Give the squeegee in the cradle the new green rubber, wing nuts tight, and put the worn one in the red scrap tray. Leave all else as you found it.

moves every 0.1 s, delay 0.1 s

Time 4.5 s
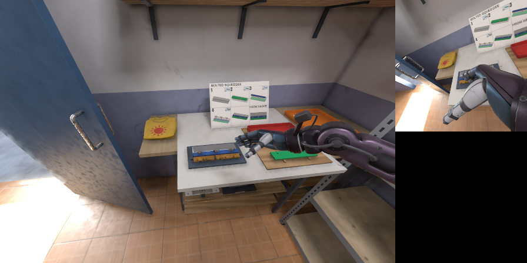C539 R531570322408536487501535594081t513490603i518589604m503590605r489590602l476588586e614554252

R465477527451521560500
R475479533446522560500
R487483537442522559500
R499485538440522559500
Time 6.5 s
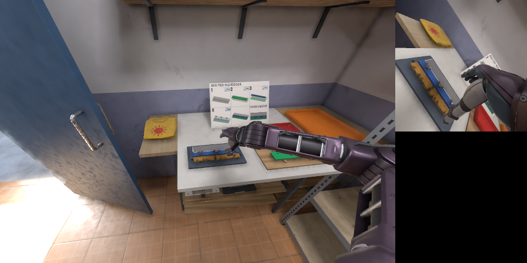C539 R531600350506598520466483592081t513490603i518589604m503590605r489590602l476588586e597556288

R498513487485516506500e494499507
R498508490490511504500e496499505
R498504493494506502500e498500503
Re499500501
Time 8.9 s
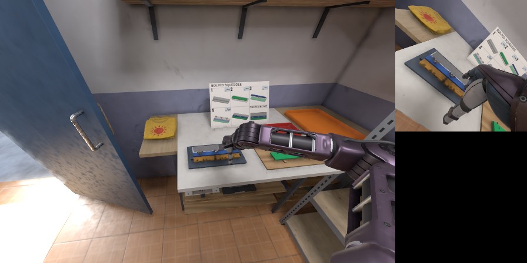C539 R530605345500600500487500599061t513490603i513588604m505538570r491534566l482533569e594556291

Rm500500496r500500497l501500497
R494501502t500510501i500490501l501500497
R482505507t500512501r500500499
R468511514t500507501i500494501
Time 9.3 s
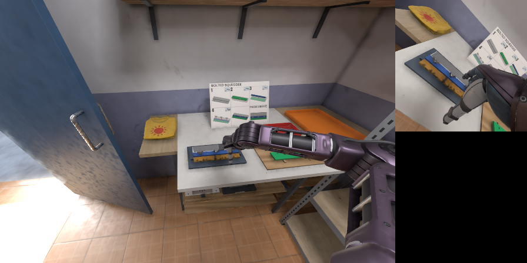C539 R530605345500600500487500599057t513491604i513586605m505537563r491534556l482532552e594556292

R457516520t500502500
R452519523501501500500t500508501i500492501m500500499r500500499e456507532
R450522524t500502500i500498500m500499500r500500499e454509529
R457523520t500514500i500488500m500500499
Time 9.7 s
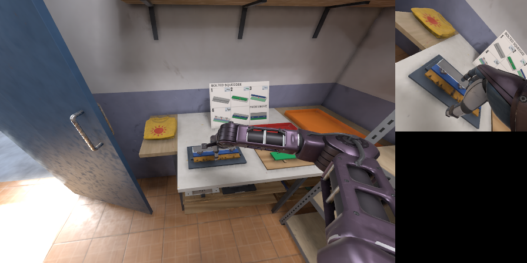C539 R515611352500600499487501599044t513501605i513578606m505537562r492534555l482532550e581559302

R468523514t500498499i500503499m500500501r500500501
R481518508t500512500i500490500m500500499r500500499l500501499
R492510503t500493499i500506499m500500501r500500501l500501500
Rt500494500
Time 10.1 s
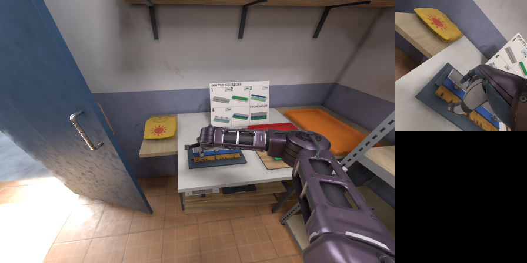C539 R503619359500600500488500599034t513507605i513572606m505537562r492534555l482533550e568563309

Ri500508499r500500501l500500501
R499499499
hold
R499504499
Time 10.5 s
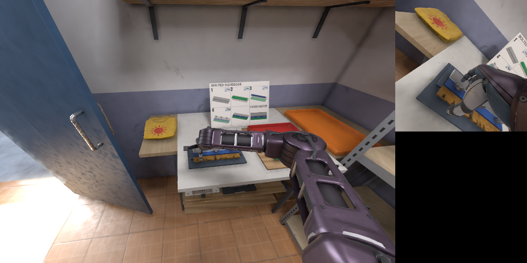C539 R502620359500600500488500599043t513502605i513577605m505537563r492534556l482533550e567564309

R500509499
R500512499500500499500
R499510499
R497506496
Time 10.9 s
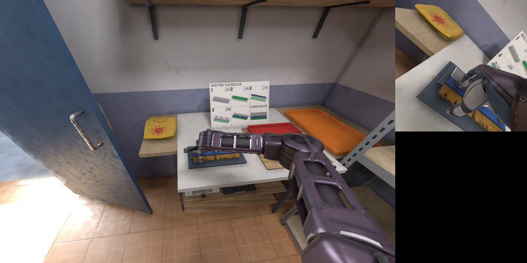C539 R502624359500600500488500599043t513501605i513577605m505537563r492534556l482533550e567566309

R495502493
R495500491
R496499491
R498499491
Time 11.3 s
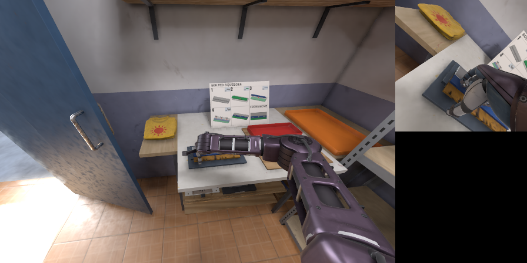C539 R501625357500600500488500599044t513501605i512578605m505537563r492534556l482533550e566567309

R499499490
R501499490i501496501
R504499490i501494502
R506500492i501492502
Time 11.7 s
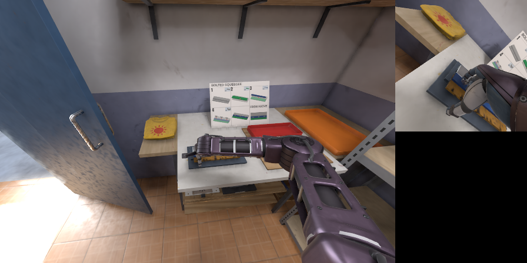C539 R501625354500600500488500599046t513501605i513583604m505537563r492534556l482533550e567567308

R507500494i500490502
R508500496i499489501
R510500498
R510500500i498492500
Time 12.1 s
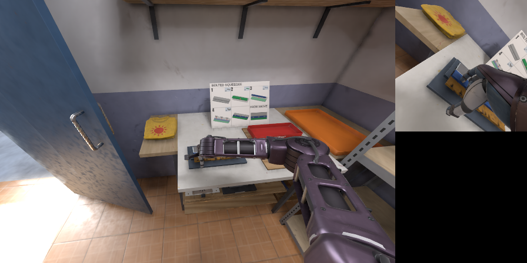C539 R504624352500600500487500599043t513501605i515577606m505537563r492534556l482533550e570567308

R509500502500501500500i497496500
R508500504i497499499
R507500506i497501499
R505499508i498504499
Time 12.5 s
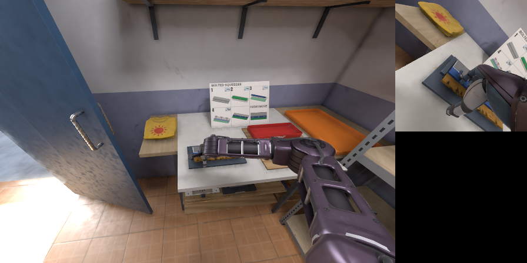C539 R507625354500600500488500599039t513501605i513570606m505537563r492534556l482533550e572567307

R502499509i498505500e497496502
R500500509i499507500
R497500508i499507499
R495500507i500507499
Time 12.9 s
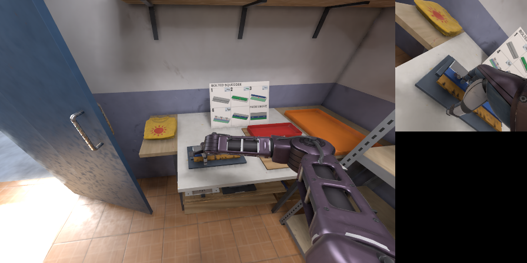C539 R507625357500600500488500599041t513501605i511573606m505537563r492534556l482533550e572566307

R493499506i500508499
R491499504
R490499503i501507499
R489499500
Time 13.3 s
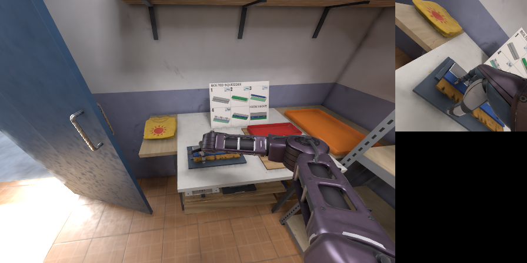C539 R505625359500600500488500599043t513501605i511577605m505537563r492534556l482533550e569566308

R489499498
R490499496i503502500
R491499495
R492499492i503499501
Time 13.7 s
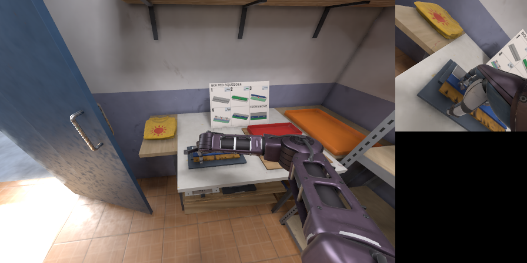C539 R502625358500600500489500599045t513501605i511582604m505537563r492534556l482533550e567567309

R493499491i503498501
R495499489i502496501
R497499489i502494501
R500499489i502493501
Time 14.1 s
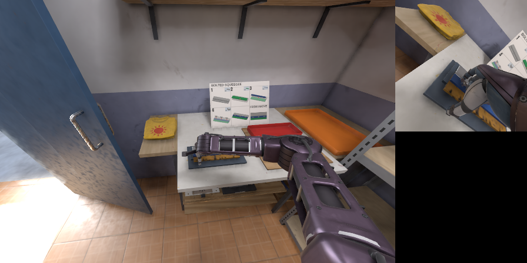C539 R501625356500600500489500599046t513501605i513583604m505537563r492534556l482533550e566567309

R503500490i501492501
R505500491i500492501
R507500493i499491501
R508500495i499490501
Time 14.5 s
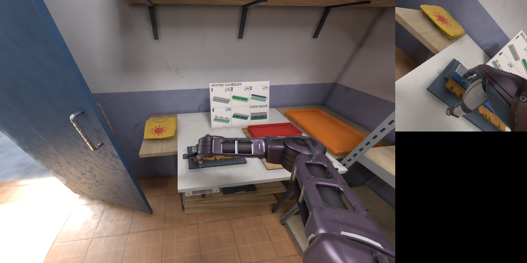C539 R502624353500600501488499599045t513501605i515582605m505537563r492534556l482533550e569567308

R509500497
R509500499i498492501
R509500501
R508500504i498499500
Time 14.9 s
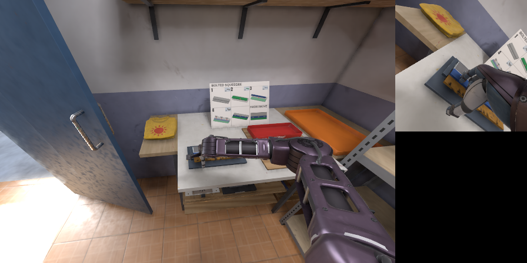C539 R505624353500600500488500599040t513501605i515572606m505537563r492534556l482533550e571567307

R507500506i497501500e504494499
R505499507i497504499e502494500
R503499508i497505499e499497501
R500500508i498506499
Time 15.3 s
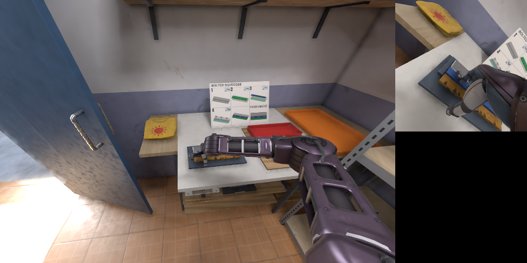C539 R507624355500600500488500599039t513501605i513570606m505537563r492534556l482533550e572566307

R497500509i498507499
R495500507i499508499
R493500506i499508499
R491499504i500509499
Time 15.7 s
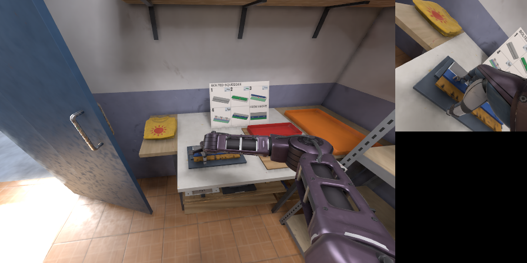C539 R507624358500600500488500599041t513501605i511574605m505537563r492534556l482533550e571566308

R490499503
R490499500i502506499
R490499498
R490499496i503502500
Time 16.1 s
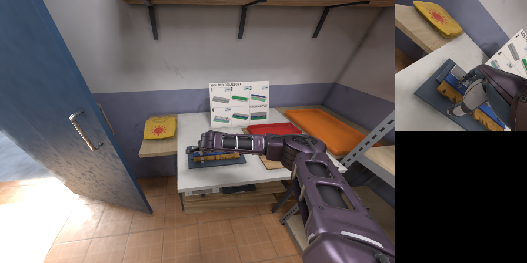C539 R504624359500600500489500599045t513501605i510580605m505537563r492534556l482533550e568566309

R490499495
R491499493i503499501
R493499491i503497501
R495499490i503495501
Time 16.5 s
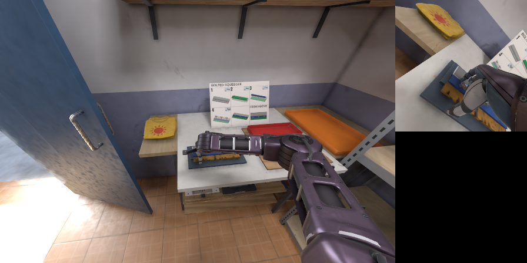C539 R501624357500600500489500599046t513501605i512583604m505537563r492534556l482533550e566566309

R497499489i502494501
R500499489i501493501
R502499490i501493501
R505500491i500492501
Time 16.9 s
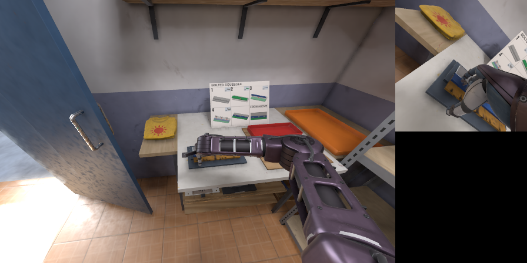C539 R501624354500600500488500599046t513501605i514582605m505537563r492534556l482533550e567567309

R506500493i500491501
R508500495i499490501
R509500497i499490501
R510500499i498492501
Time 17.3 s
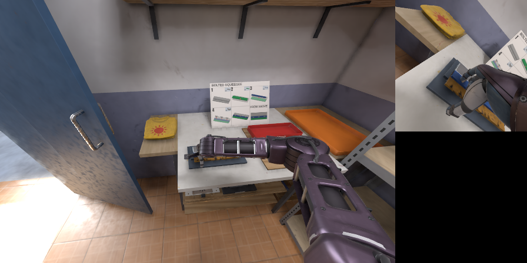C539 R504624353500600500488500599043t513501605i516577605m505537563r492534556l482533550e570567308

R509499501
R508499503i498498500
R507499504i497500500
R504500504i497503500
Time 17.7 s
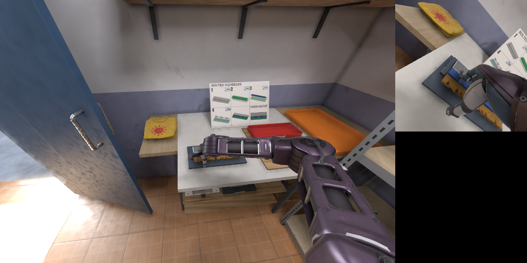C539 R507624354500600500488500599040t513501605i515570606m505537563r492534556l482533550e572566307

R502500502i496504499
Ri497505499
Ri497506499
Ri498507499
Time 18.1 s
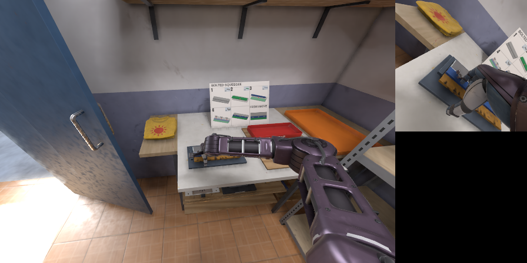C539 R507624354500600500488500599040t513501605i512572606m505537563r492534556l482533550e573566307

R500499500i499507499
R500499503i500506499
R500499507i500506499
R498499508i500505499
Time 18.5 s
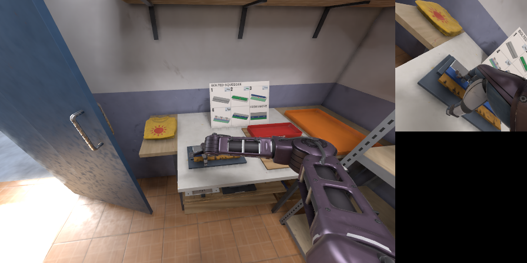C539 R508624355500600500488500599042t513501605i511576605m505537563r492534556l482533550e573566307

R497499508e495496503
R494500507i501505499
R493500506
R491500504
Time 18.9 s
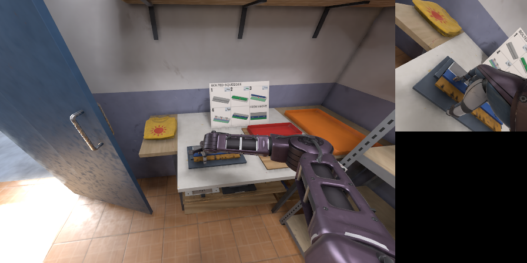C539 R506624358500600500488500599043t513501605i511577605m505537563r492534556l482533550e571565308

R491499502
R490499500i502503500
R490499498
R490500496
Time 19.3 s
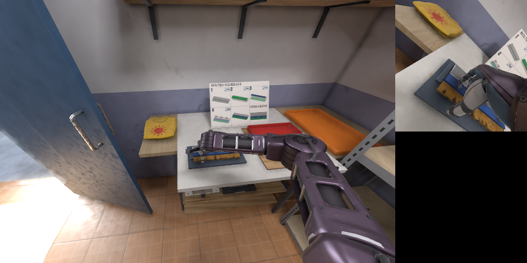C539 R504624359500600500489500599045t513501605i511580605m505537563r492534556l482533550e568566309

R491500494i502499501
R492499492
R493499491i502496501
R496499490i502495501
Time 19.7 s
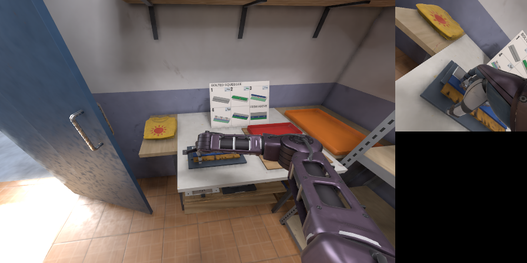C539 R501624357500600500489500599046t513501605i512582605m505537563r492534556l482533550e566566309

R498500489i502494501
R501500489i502494501
R503500490i501493501
R505499492i500492500
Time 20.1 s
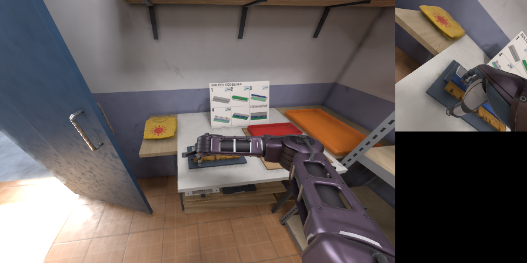C539 R501624354500600501488499599045t513501605i514581605m505537563r492534556l482533550e567566309

R507499493i499492500
R508500495i499492500
R509500497
R510500500i498495501
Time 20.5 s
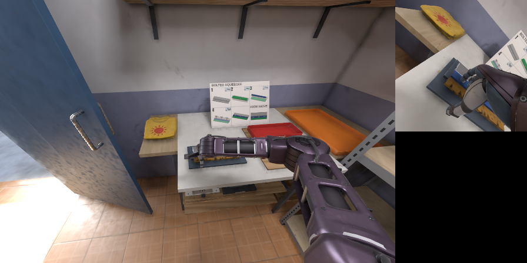C539 R503624352500600500488500599042t513501605i515576605m505537563r492534556l482533550e570566308

R509500502
R508500503i497499500
R507500505i497501500
R506499507i497503500
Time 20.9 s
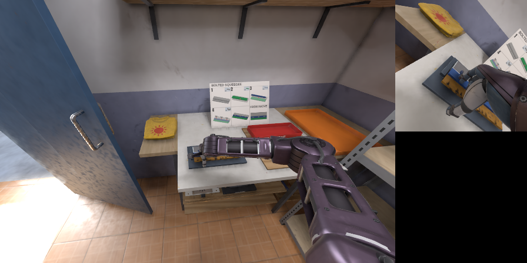C539 R506624353500600500488500599040t513501605i514571606m505537563r492534556l482533550e572566307

R504499508i497505499
R501500509i498505499
R498500509i499506499e495496503
R496500508i499507499
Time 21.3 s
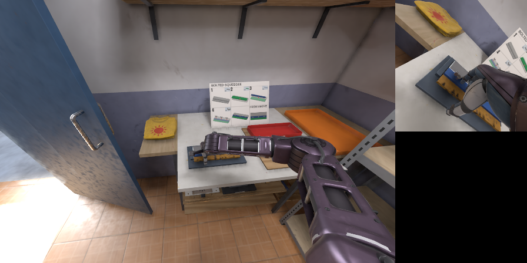C539 R507624357500600500488500599040t513501605i511572606m505537563r492534556l482533550e572566307

R494499506i500508499
R492500504i500509499
R490500503i501508499
R490500500
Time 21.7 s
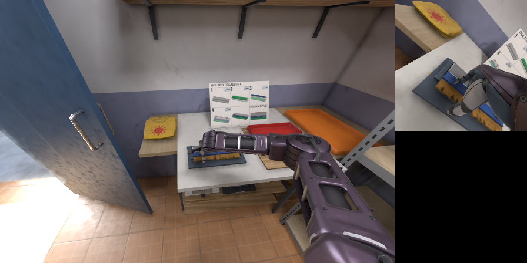C539 R505624359500600500488500599043t513501605i510577605m505537563r492534556l482533550e569565308

R490499498i502504499
R490499496i503502500
R490499495i503500500
R492500493
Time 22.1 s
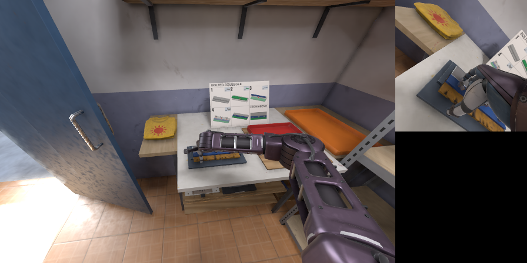C539 R502624359500600500489500599046t513501605i511582604m505537563r492534556l482533550e567565309

R493500491i503497501
R495500489i502496501
R497499489i502494502
R500499489
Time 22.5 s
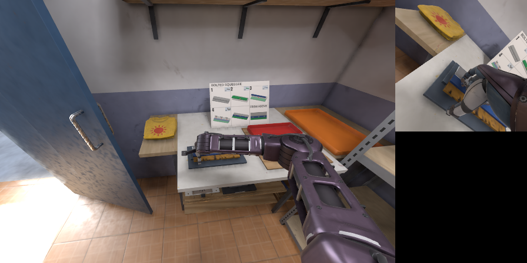C539 R501624356500600500489500599046t513501605i513583604m505537563r492534556l482533550e566566309

R503499490i501494501
R506500493i499498500
R507500495i499500500
R507500496
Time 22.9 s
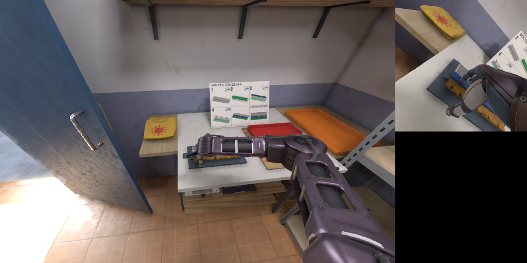C539 R502624353500600500488500599043t513501605i514576606m505537563r492534556l482533550e568566308

R507499497i499501500
R507499500
R507499502
R506500503
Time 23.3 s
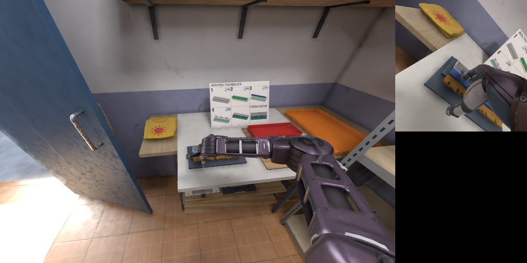C539 R505624353500600500488500599043t513501605i513577606m505537563r492534556l482533550e571566307

R505499503
R502497500
R498493497
R497489496
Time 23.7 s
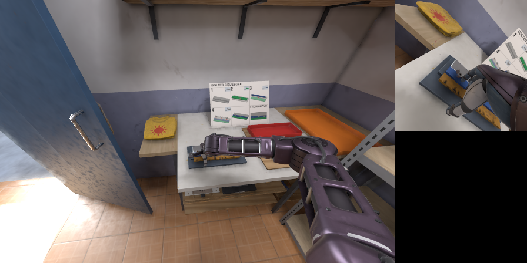C539 R507623354500600500488500599043t513501605i512577606m505537563r492534556l482533550e573566306

R502487500
R518489508e514488494
R533494516
R542499521
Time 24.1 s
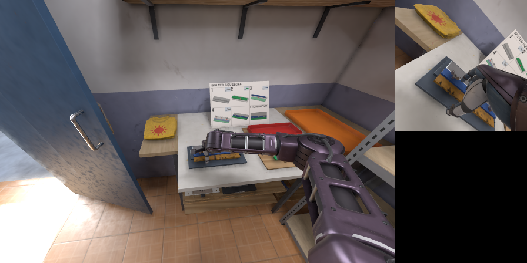C539 R511619355500600500488500599043t513501605i512577606m505537563r492534556l482533550e575563306

R538503519
R522503512
R507501504
hold
